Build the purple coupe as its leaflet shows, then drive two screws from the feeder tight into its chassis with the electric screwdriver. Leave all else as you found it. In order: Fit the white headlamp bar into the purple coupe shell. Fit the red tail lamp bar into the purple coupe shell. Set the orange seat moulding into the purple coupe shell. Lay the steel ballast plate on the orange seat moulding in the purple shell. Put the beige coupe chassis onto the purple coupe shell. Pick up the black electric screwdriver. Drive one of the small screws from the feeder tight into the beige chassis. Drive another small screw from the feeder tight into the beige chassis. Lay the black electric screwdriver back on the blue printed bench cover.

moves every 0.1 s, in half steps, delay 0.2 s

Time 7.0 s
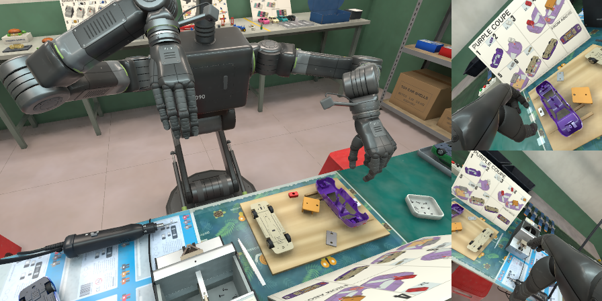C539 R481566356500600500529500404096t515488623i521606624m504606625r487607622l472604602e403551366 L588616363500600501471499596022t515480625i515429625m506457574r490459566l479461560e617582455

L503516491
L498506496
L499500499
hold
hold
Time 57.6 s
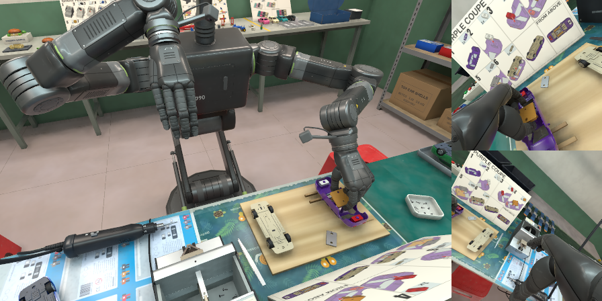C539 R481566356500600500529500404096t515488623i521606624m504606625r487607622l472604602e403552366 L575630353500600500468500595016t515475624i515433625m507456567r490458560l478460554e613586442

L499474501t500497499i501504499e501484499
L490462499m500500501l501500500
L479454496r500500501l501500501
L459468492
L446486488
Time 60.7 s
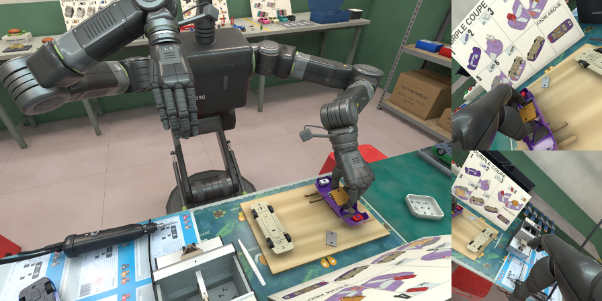C539 R481566356500600500529500404096t515488623i521606624m504606625r487607622l472604602e403552366 L576630354500600500468500595015t515474624i515434625m507456565r490458558l478459552e613586443

hold
Lt500497499i500503499
Lt500499500i500500501
Lt500501500i500499500
Lt500501500i500498500
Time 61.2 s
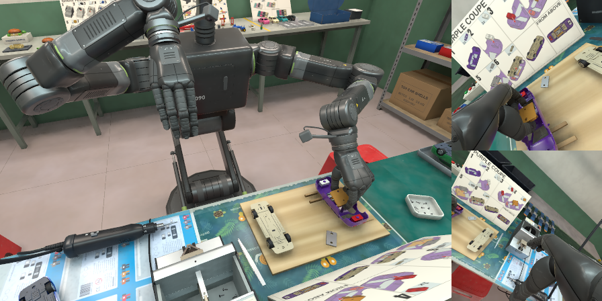C539 R481566356500600500529500404096t515488623i521606624m504606625r487607622l472604602e403552366 L576630354500600500468500595015t515475624i515434625m507456565r490458558l478459552e613585443

Lt500502500i500498500
Lt500503500i500497500
Lt500508500i500490500m500501504r500501502l500501502
Lt500510500i500487499m500500506r500501505l501502503
Lt500507500i500491500m499500506l500501502
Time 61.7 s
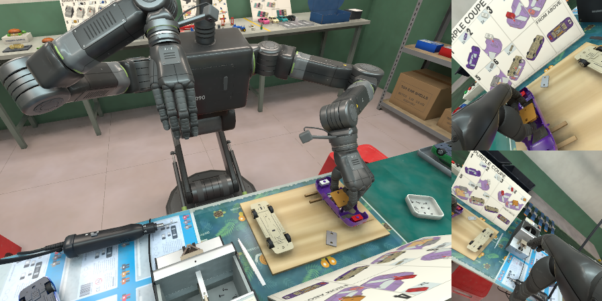C539 R481566356500600500529500404096t515488623i521606624m504606625r487607622l472604602e403552366 L576630354500600500468500595019t515477624i515431626m507456565r490458558l478459552e613585443

Li500497500m499500505r500500503l500500502
Lm500500504r500500502l500500502
Lr500500502
Lm500500501r500500502l500500502
hold
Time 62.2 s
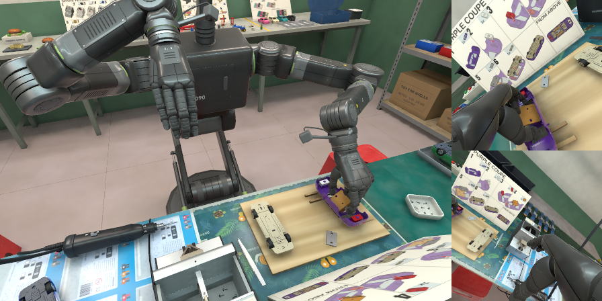C539 R481566356500600500529500404096t515488623i521606624m504606625r487607622l472604602e403552366 L576630354500600500468500595034t515487624i515419626m506457573r490459563l478460556e613585443

Lr500501501l500500502
Lr500501501l501500501
Ll501500501
L497498500501500496500
L496496502505500488500l500501501
L494496500509500478500
L493496499512500470500
L490496499513500466500
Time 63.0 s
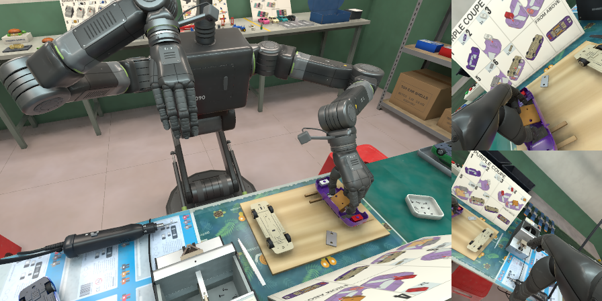C539 R481566356500600500529500404096t515488623i521606624m504606625r487607622l472604602e403552366 L575630354503600502468500595034t515487624i515420626m506456574r490460566l479461559e613585441

L490496499514500464500
L490496499514500464500
L492496500514500464500
L492496500513500466500
L493496499513500466500e463486452
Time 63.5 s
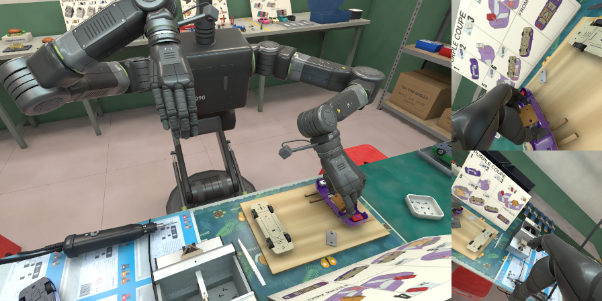C539 R481566356500600500529500404096t515488623i521606624m504606625r487607622l472604602e403552366 L575630354532594514468497595034t515487624i515420626m506456574r490460566l478461560e606583428

L493498499513500468500
L494498500509500476500
L496498502507500484500
L499498501505500488500
hold
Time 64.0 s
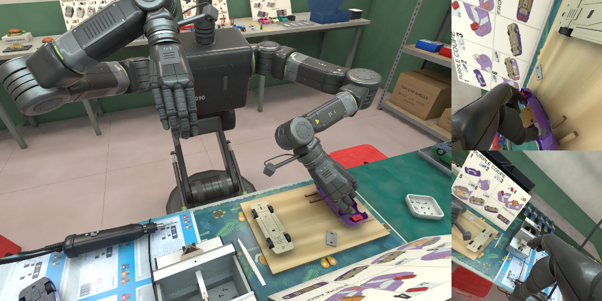C539 R481566356500600500529500404096t515488623i521606624m504606625r487607622l472604602e403552366 L574629353556579523467496594034t515487624i515420626m506456574r490460566l478461560e598581417

L499498501
hold
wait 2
L501500501t500497500i500503500
Lt500495500i500505500
L501500501i500505500
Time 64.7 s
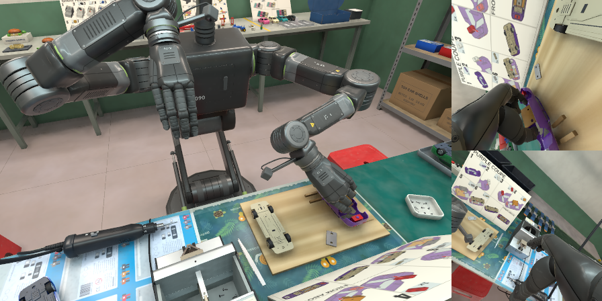C539 R481566356500600500529500404096t515488623i521606624m504606625r487607622l472604602e403552366 L574629353560576525467495594034t515487624i515420626m506456574r490460566l478461560e596581415

Lt500496500i500505500
Lt500496500i500506500
Lt500496500i500506500
Lt501500500i500502500
Lt501496499i501506499m500500499r500500499l501499499
Lt501493499i501508498m500500497r500500497l501500497
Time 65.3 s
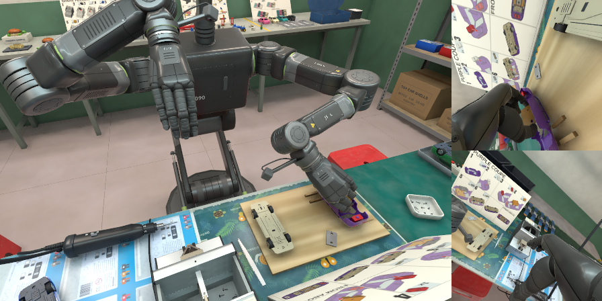C539 R481566356500600500529500404096t515488623i521606624m504606625r487607622l472604602e403552366 L574629353560576525467495594024t515481624i515427626m506457574r490460566l478461560e597581416

Lt500493499l501500497
Lt500492499i501508499m500500497r500500497
Lm500500497r500500497l500500497
Lm500500497
Lm500500497r500500497l500499498
